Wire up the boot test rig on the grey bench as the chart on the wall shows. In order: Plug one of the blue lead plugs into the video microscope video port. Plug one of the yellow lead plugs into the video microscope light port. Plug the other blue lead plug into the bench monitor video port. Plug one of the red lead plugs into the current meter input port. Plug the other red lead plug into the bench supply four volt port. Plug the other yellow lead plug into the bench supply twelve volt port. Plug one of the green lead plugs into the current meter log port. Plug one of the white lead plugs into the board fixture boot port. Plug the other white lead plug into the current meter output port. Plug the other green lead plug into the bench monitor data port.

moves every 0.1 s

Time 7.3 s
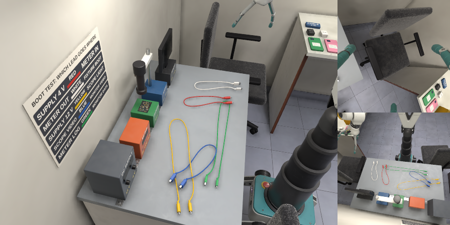C544 R593625541503581559588470538175t500404700i583548700m417548700e663532537

R500499498
R500496498e503498500
R500489498e503489499
R501479498e504477497
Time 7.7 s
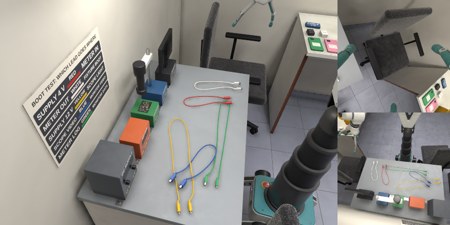C544 R593623541502581558588470538175t500404700i583548700m417548700e663531537

R501470498e505470496
R501466498e505467496
R500467498e504468497
R500473499e501471499
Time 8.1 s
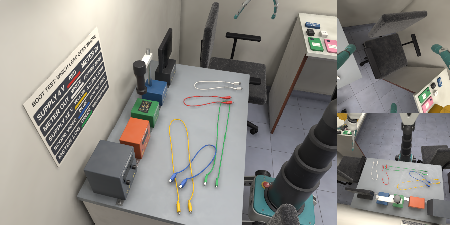C544 R593613541502581559588470538175t500404700i583548700m417548700e664520535

Re500479500
hold
hold
hold
R500498498
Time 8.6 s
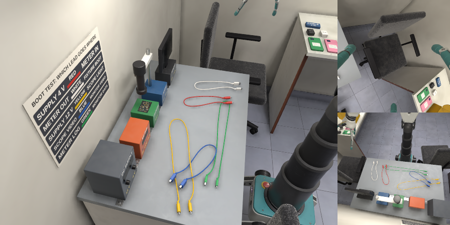C544 R593611541503581558588470538175t500404700i583548700m417548700e663514535

hold
hold
B501499503
B504495513
B509490528
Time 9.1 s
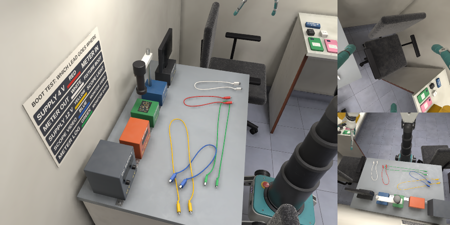C544 R591610540502581559587470539175t500404700i583548700m417548700e660514536

B513485544
B518481558
B521477567
B523476573
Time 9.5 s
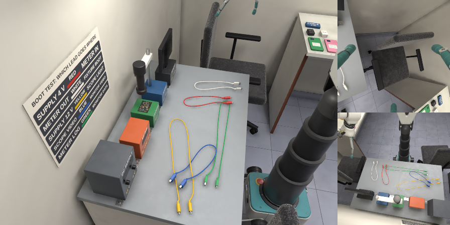C544 R566611540493581558580470552175t500404700i583548700m417548700e636514546

B523476575
B523477573
B521478566
B518482556
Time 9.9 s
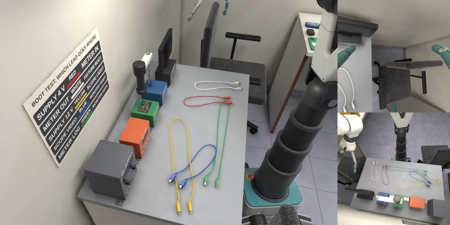C544 R532611534481581555568470567175t500404700i583548700m417548700e599514553

B513486542
B508491527
hold
hold
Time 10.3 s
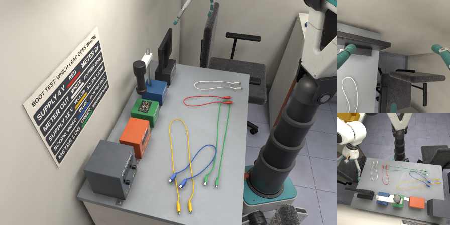C544 R519611528476581553562470573175t500404700i583548700m417548700e583513553

hold
hold
hold
hold
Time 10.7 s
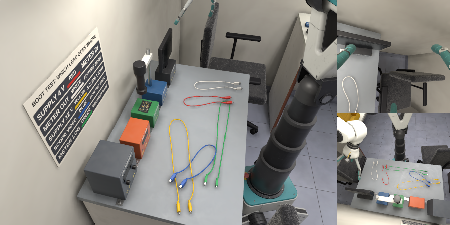C544 R520611528476581554562470573175t500404700i583548700m417548700e584513553

hold
hold
hold
hold
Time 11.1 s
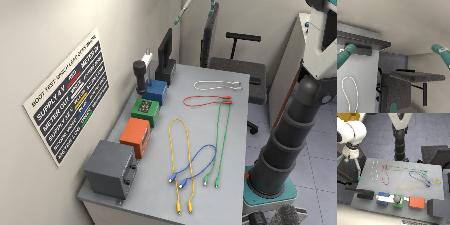C544 R520611528476581553562470573175t500404700i583548700m417548700e584514554

R502504489496499501500t500503500i497499500m503499500
R503510478491498501500t500509500i492496500m508496500
R505516466485496501500t500512500i490494500m510494500
R505519458481494502500t500511500i491494500m509494500
